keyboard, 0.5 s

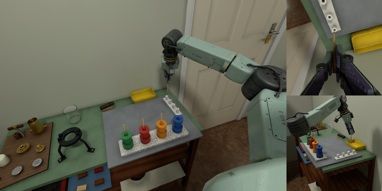R 111 400 694, 0 94 35, -100 0 1, 4. Base. Camera 596, -5 60 80, 100 8 0

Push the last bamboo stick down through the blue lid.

> d6 r27 s103 x4
